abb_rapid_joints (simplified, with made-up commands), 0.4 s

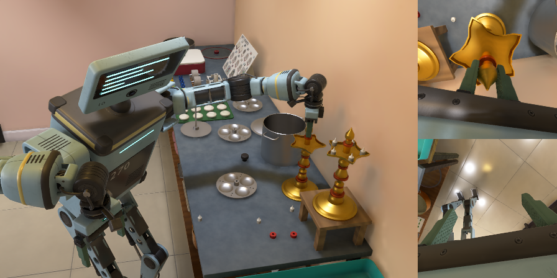R joints 16 122 21 118 124 -85 35, 373 -374 383, 0 0 -100, 0 -100 0, 110. L joints 117 56 -77 54 -98 104 -163, 560 562 305, 1 1 -100, -34 94 1, 28. Torso joints 436. Base. Camera 994 -837 1169, -46 71 -54, 84 55 0
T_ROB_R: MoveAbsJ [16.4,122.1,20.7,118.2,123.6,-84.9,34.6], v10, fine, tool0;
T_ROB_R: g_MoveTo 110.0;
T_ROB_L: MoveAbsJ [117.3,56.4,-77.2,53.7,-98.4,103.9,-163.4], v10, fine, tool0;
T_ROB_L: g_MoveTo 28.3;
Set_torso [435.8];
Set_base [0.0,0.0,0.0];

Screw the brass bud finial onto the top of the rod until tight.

T_ROB_R: MoveAbsJ [16.4,122.0,20.6,118.3,123.5,-84.9,34.6], v10, fine, tool0;
T_ROB_L: MoveAbsJ [117.3,56.4,-76.9,53.9,-98.5,104.2,-155.1], v10, fine, tool0;
T_ROB_L: g_MoveTo 38.3;
Set_base [-0.1,0.1,0.0];
